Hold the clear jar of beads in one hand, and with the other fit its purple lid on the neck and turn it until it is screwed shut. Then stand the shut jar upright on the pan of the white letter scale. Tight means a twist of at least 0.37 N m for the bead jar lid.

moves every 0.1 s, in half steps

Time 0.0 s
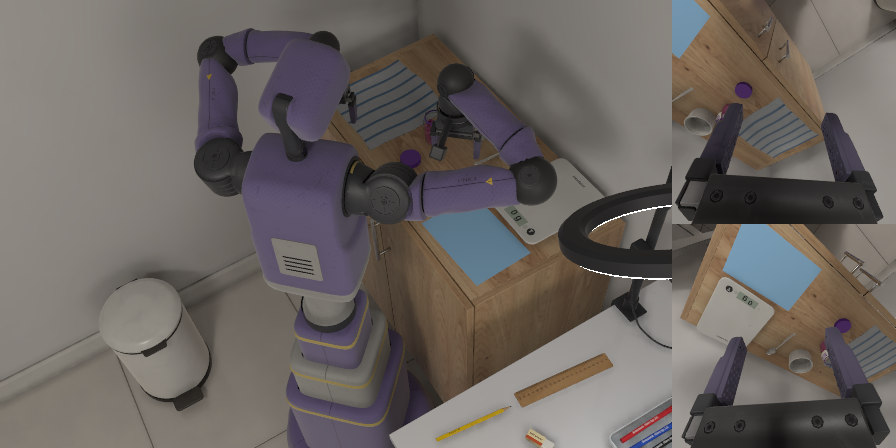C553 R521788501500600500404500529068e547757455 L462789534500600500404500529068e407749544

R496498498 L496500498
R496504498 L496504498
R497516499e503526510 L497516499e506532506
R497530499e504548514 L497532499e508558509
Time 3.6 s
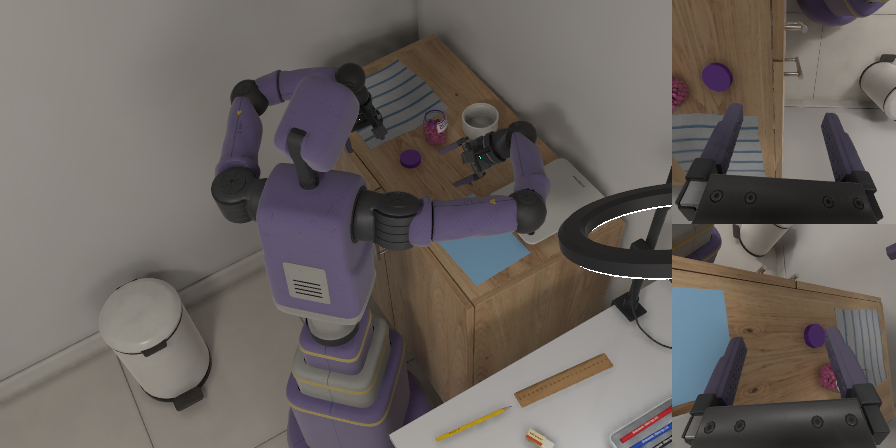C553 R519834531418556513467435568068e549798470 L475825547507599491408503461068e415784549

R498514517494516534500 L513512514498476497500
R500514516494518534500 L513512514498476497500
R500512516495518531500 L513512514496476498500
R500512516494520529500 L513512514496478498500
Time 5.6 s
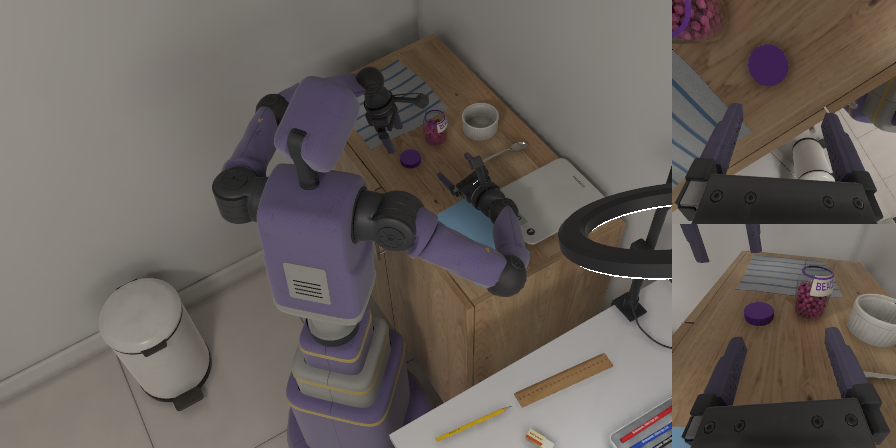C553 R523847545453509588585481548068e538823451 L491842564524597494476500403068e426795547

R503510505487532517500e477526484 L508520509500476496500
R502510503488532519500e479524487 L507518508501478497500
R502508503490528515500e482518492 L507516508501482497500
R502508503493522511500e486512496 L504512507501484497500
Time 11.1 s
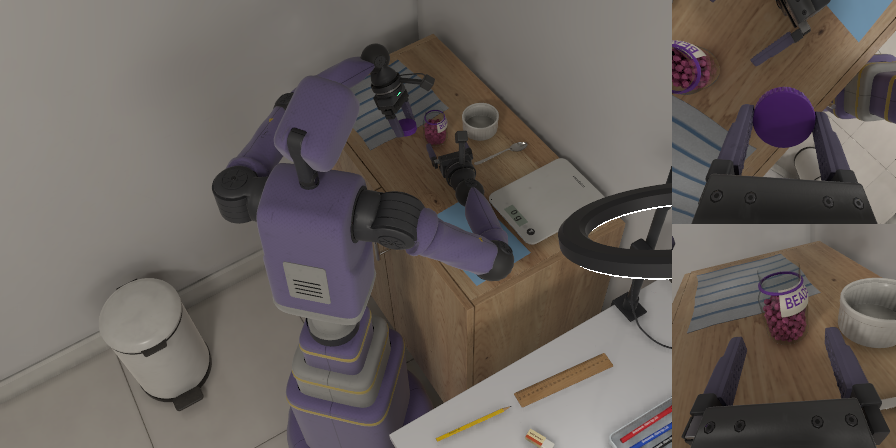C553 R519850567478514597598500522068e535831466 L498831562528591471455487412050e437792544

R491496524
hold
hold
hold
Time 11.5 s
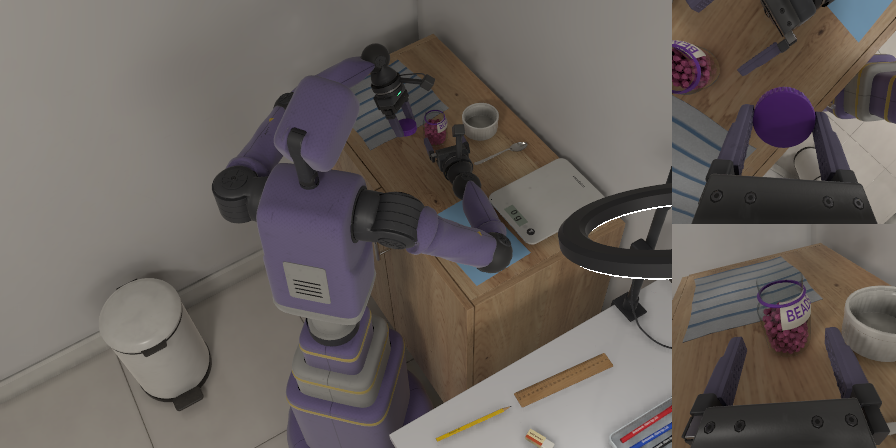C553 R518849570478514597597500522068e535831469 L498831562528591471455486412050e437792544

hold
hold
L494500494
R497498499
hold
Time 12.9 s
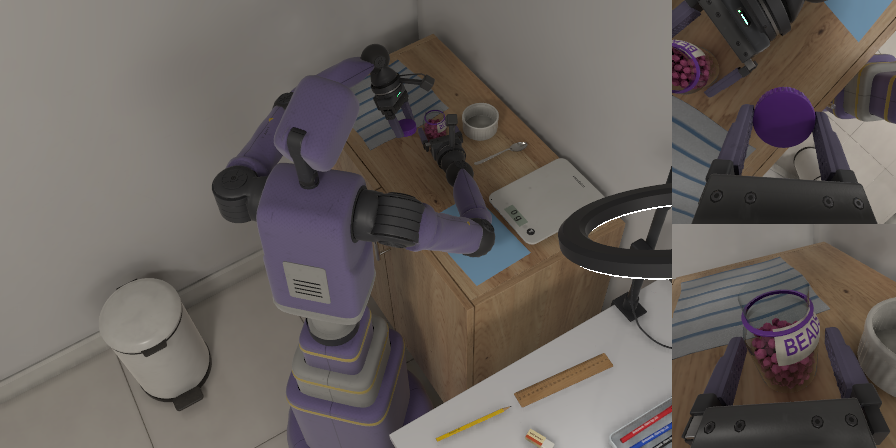C553 R515854585478514597597500522068e528834482 L497831562528591471455486412050e436792544

R489504529
R493500516
R496498505
hold
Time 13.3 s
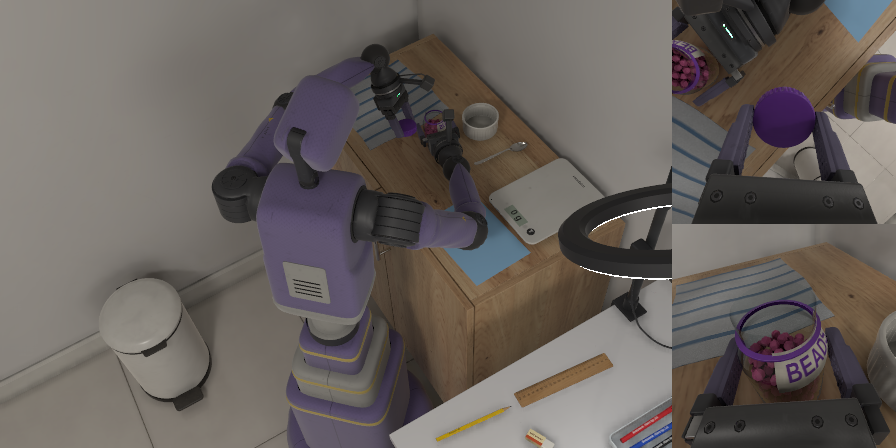C553 R514855588478514597597500522068e525835487 L498831561528591471455486412050e436792544

hold
R496496498500500500460
R496496498500500500460
R499498498500500500460
R499498498500500500460
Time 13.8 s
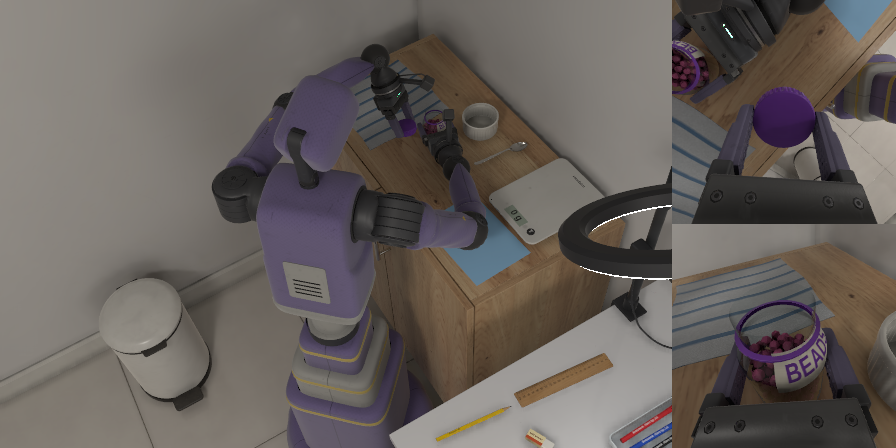C553 R514855588478514596597500522058e525835487 L497831561528591471455486412050e436792544

R498498497500500500490
R498498497500500500490
R496498498499500498490
hold
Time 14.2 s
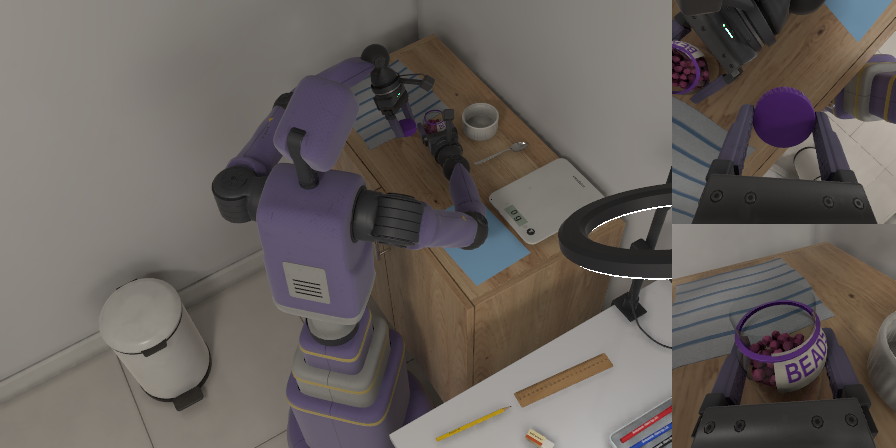C553 R514855588478514596597500522058e525834487 L498831561528591471455486412050e436792544

R498498497500500500500
hold
hold
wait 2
R496488498
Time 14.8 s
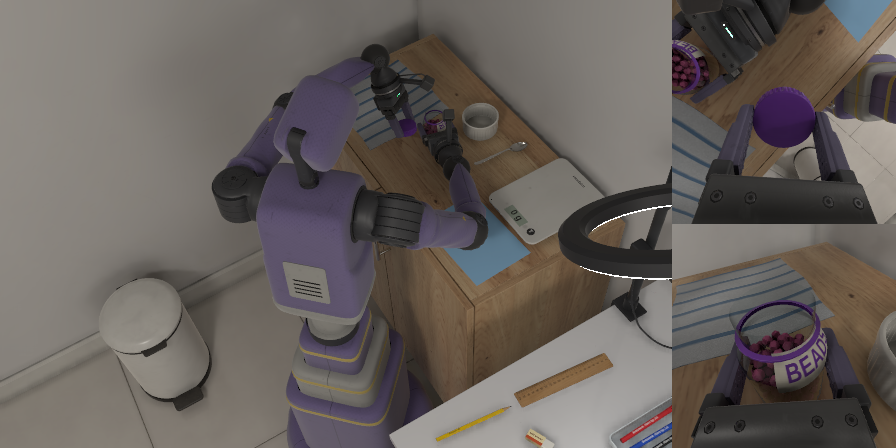C553 R514855588478514597597500522059e525835487 L498831561528591471455486412050e436792544

R493478492
R482472478
R469470463
R454476446
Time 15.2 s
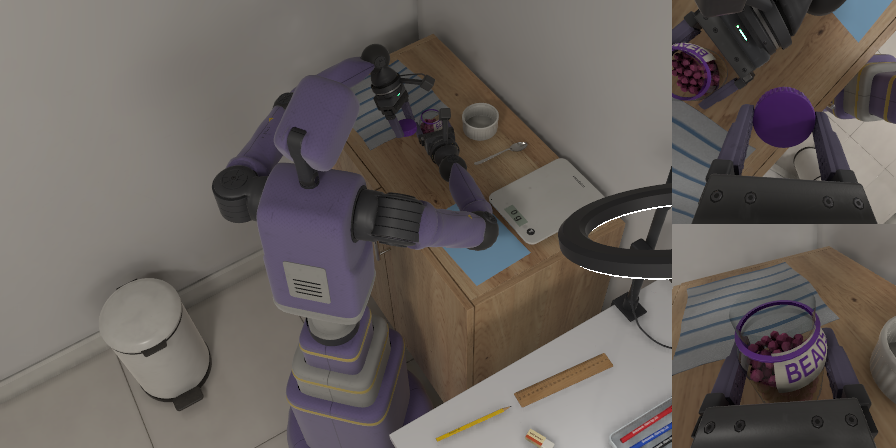C553 R511850584478514597598500522059e531831483 L498831561528591471455486412050e436792544

R445484433e525488463
R443488429e519492466
R446490434e510498469
R457492451e502502480
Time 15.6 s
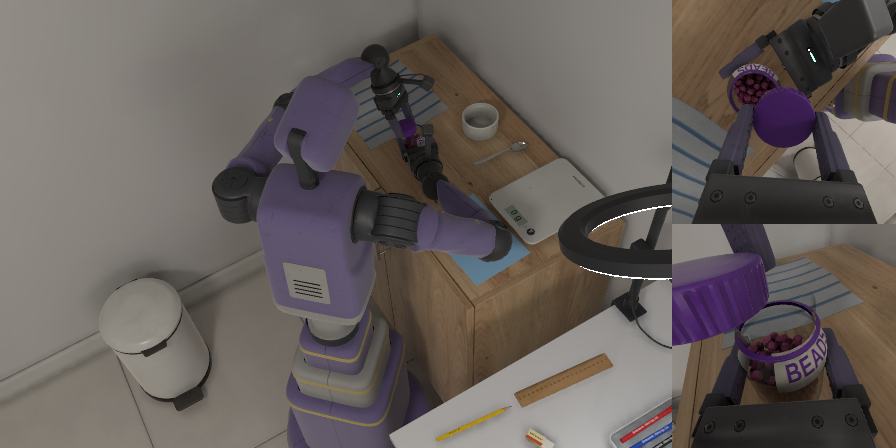C553 R500848569478514597598500522058e536829475 L497831561528591471455486412050e436792544

R472494468e500502488
R486498485e499502498
hold
hold
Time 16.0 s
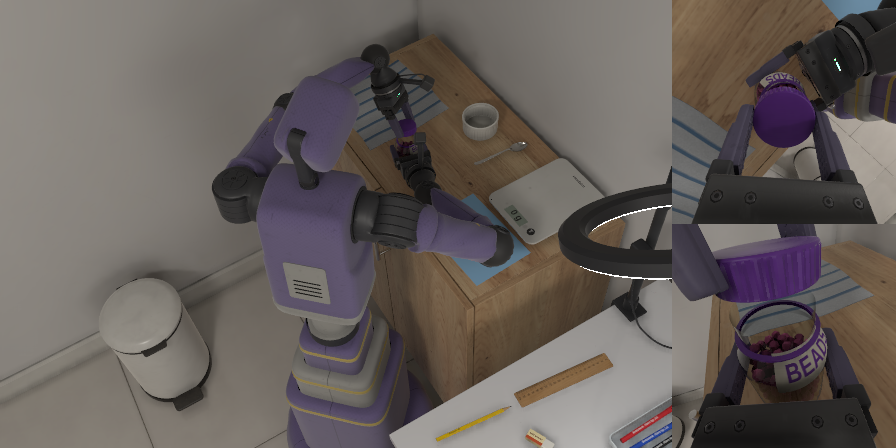C553 R496847565478514596597500522058e536829472 L498831561528591471455486412050e436792544

hold
hold
hold
hold
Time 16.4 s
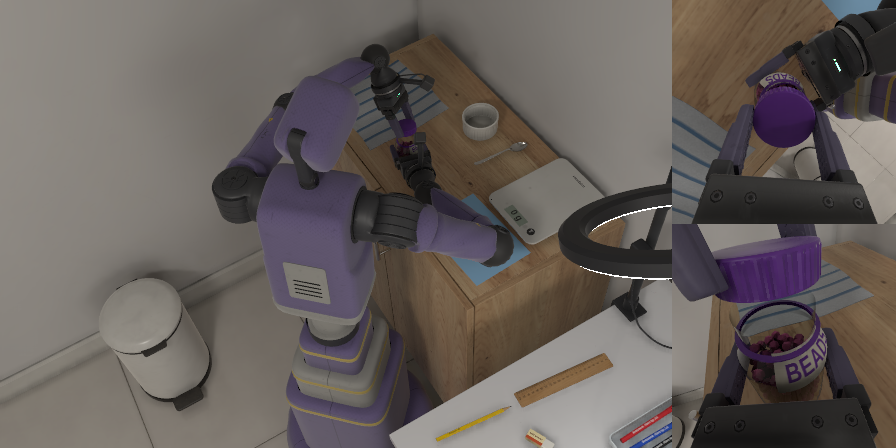C553 R496847565478514596597500522058e536829472 L498831561528591471455486412050e436792544

L495502496
L495506496
L495508496
L495510496
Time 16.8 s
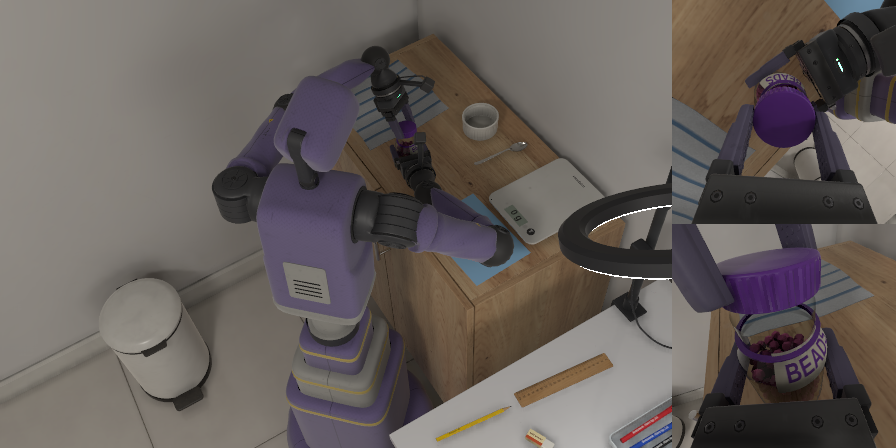C553 R496847565478514596597500522059e536829472 L498833561528591471455486412050e436793544

L496506493
L496502489
L496500486
L497500488503500501500
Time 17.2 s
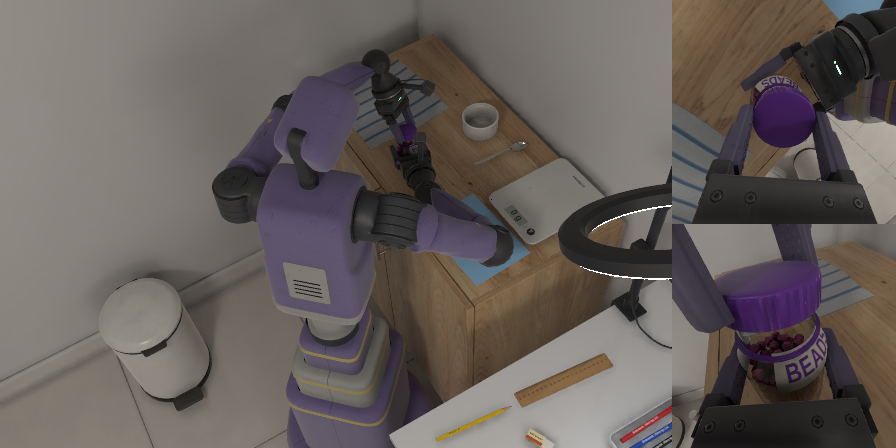C553 R496847565478514596597500522059e536829472 L498833560528592472455487412050e435794545

L498502492505500501500
L496504493513502502500
L495504496521502504500
L495504499521500504500
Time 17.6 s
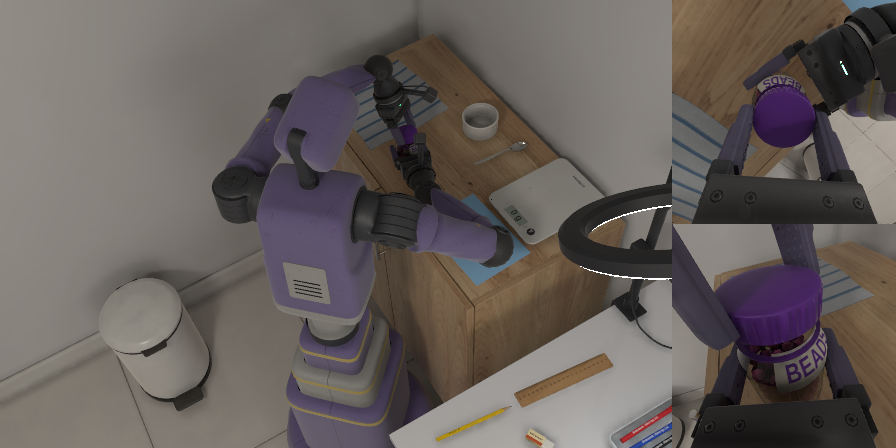C553 R496847565478514596597500522059e536829472 L498835560526595483455496411050e434794545

L495506499515500503500
L495506499508500502500
L495506499
hold
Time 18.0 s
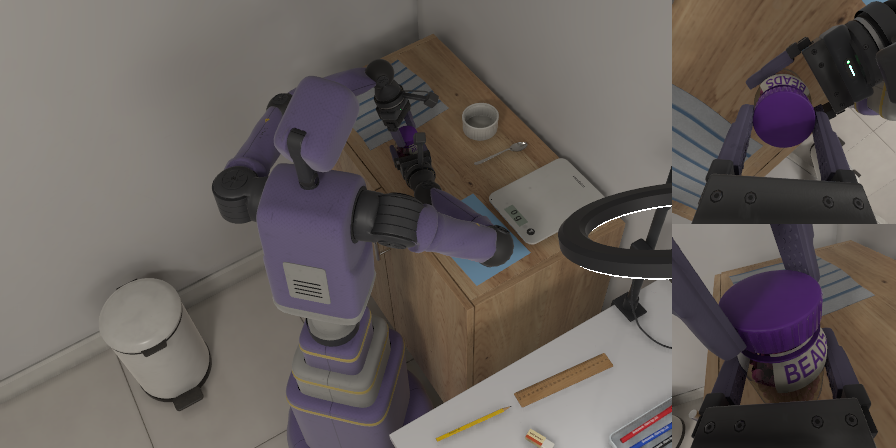C553 R496848565478514596597500523058e536829472 L498836560525596488455501411050e433794546

hold
hold
hold
L496498498500500500500
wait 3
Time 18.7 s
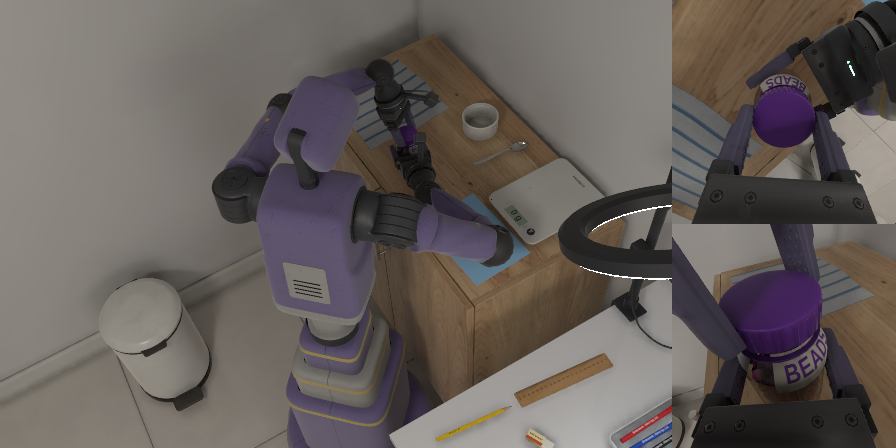C553 R496847565478514596597500522058e536829473 L498836560525596488455501411050e433794546

L496498498
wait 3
L496498498500500500514
hold
hold
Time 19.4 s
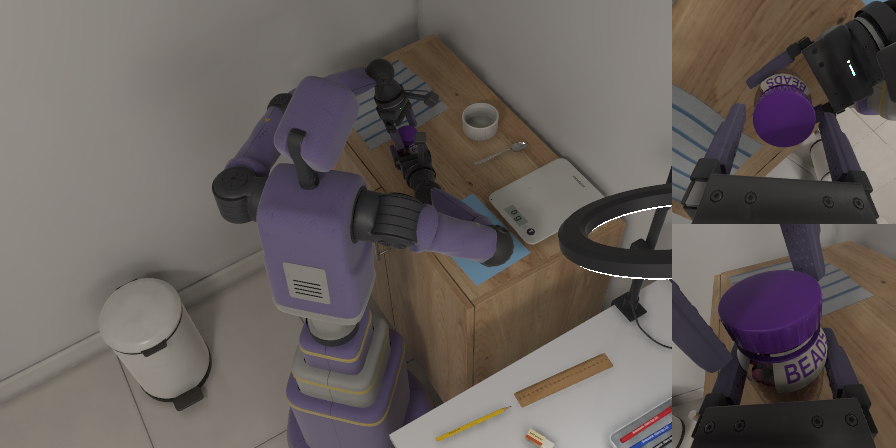C553 R496847565478514596597500522058e536829472 L498836560525596488455500411064e433794545

hold
hold
L495502496506500510500
L494502497512500525500
L495500496516500532500
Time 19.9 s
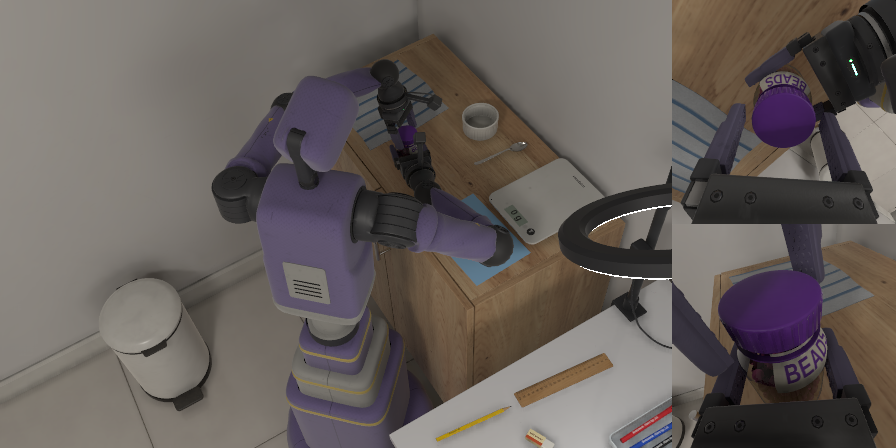C553 R496847565478514596597500522058e536829472 L497836560516598492454500411064e437792544

L495498496516500532500
L495498496509500520500
L494498497504500507500
hold
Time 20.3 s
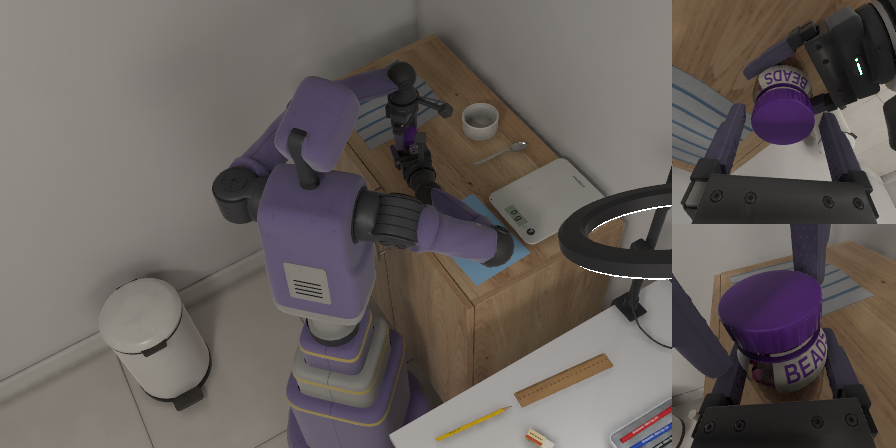C553 R496847565478514596597500522058e536829473 L497836560500600500455500411064e444790540

L496498498502500499460
L498498497500500500460
L497498495500500500460
L495498496500500500460
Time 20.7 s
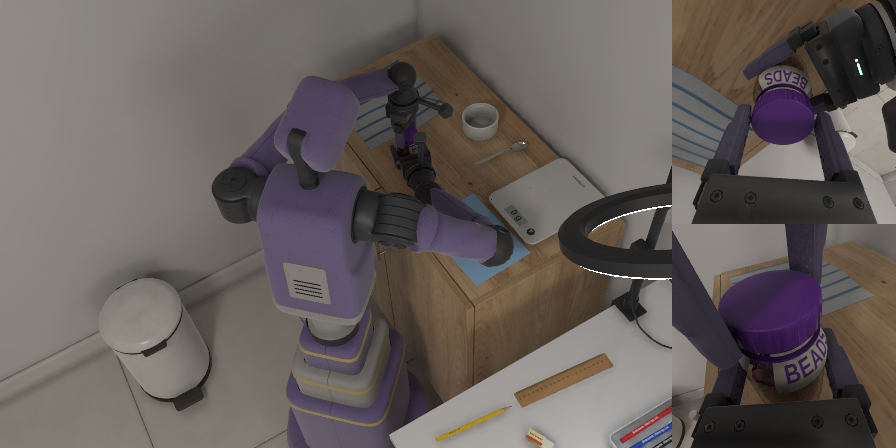C553 R496847565478514596597500523058e536829472 L498836560500600500454500411050e444790540

L494500497500500500490
L494500497500500500490
L494500497500500500490
hold
R499496498
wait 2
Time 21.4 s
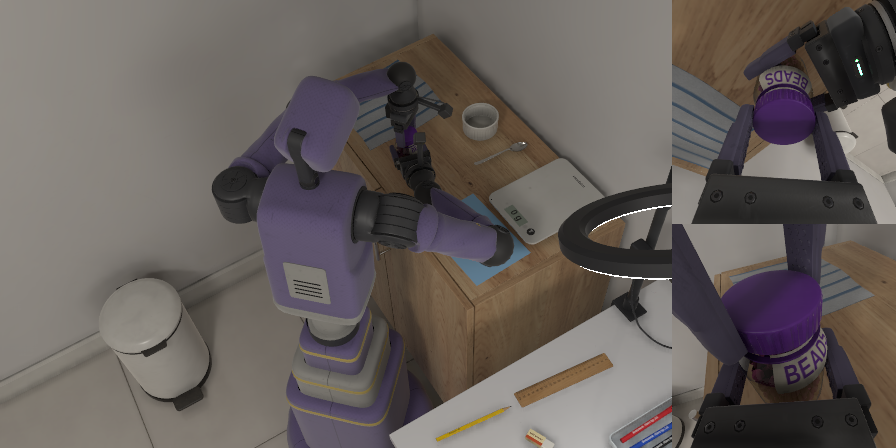C553 R496848565478514596597500523058e536829473 L497836560500600500454500411050e444790540

hold
hold
L495500496500510500500
L495500496500534500500
L495502496500562500500
